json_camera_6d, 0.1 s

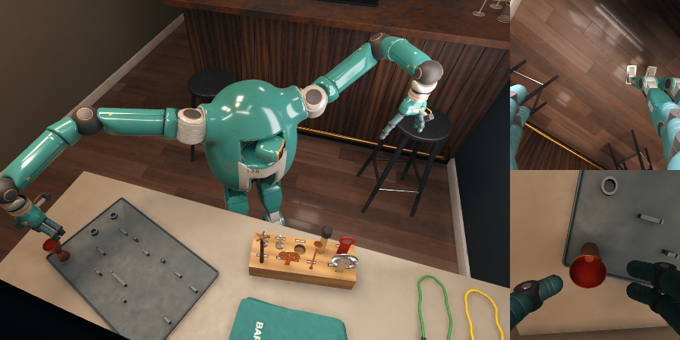R -683 211 1007, 2 65 76, 95 23 -23, 58, tips 0 -38 136, 12 37 137, -12 37 137. L 524 -140 1091, 1 65 76, -95 24 -20, 126, tips 0 75 145, 12 -74 147, -12 -74 147. Base. Camera 1048, -1 -65 -76
{"right": {"position": [-0.683, 0.211, 1.007], "rotation": [0.326, -0.720, 0.613, 0.945, 0.231, -0.230], "gripper": 0.058, "thumb": [0.000, -0.038, 0.136], "index": [0.012, 0.037, 0.137], "middle": [-0.012, 0.037, 0.137]}, "left": {"position": [0.524, -0.140, 1.091], "rotation": [0.311, 0.719, -0.621, -0.950, 0.242, -0.196], "gripper": 0.126, "thumb": [0.000, 0.075, 0.145], "index": [0.012, -0.074, 0.147], "middle": [-0.012, -0.074, 0.147]}, "base": [0.000, 0.000, 0.000]}

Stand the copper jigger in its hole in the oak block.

{"right": {"position": [-0.694, 0.211, 1.008], "rotation": [0.326, -0.717, 0.617, 0.945, 0.233, -0.228], "gripper": 0.058, "thumb": [0.000, -0.039, 0.136], "index": [0.012, 0.037, 0.137], "middle": [-0.012, 0.037, 0.137]}, "left": {"position": [0.525, -0.140, 1.091], "rotation": [0.311, 0.719, -0.621, -0.950, 0.242, -0.196], "gripper": 0.126, "thumb": [0.000, 0.075, 0.145], "index": [0.012, -0.074, 0.147], "middle": [-0.012, -0.074, 0.147]}, "base": [0.000, 0.000, 0.000]}
